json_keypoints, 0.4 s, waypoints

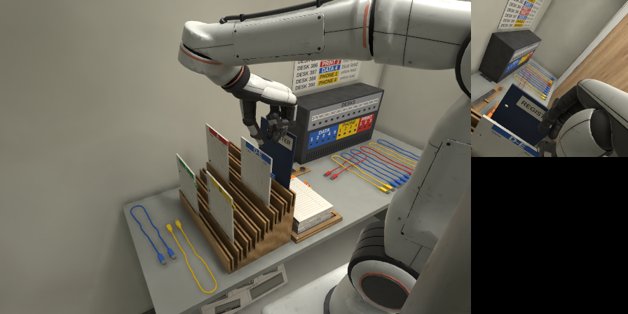R 428 25 373, 1 -14 -99, 9 -99 14, 12, tips 21 50 176, 34 83 178, 9 83 177, -14 57 94, -31 55 85. Base. Camera -100 373 705, 76 -37 -53, -44 -90 -1
{"arm": {"points": [426.7, 42.1, 491.6, 426.6, 41.1, 370.6, 429.3, 9.8, 375.0], "thumb": [21.4, 49.8, 176.3], "index": [33.9, 83.1, 178.0], "middle": [9.3, 82.7, 177.3], "ring": [-13.7, 57.1, 93.6], "little": [-30.6, 55.3, 84.9]}, "base": [0.0, 0.0, 0.000]}

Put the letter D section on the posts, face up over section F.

{"arm": {"points": [428.8, 43.6, 438.9, 427.7, 43.0, 317.8, 430.2, 11.8, 322.1], "thumb": [21.5, 50.7, 176.3], "index": [33.8, 82.6, 178.1], "middle": [9.3, 82.6, 177.3], "ring": [-13.7, 57.2, 93.3], "little": [-30.4, 55.2, 84.8]}}
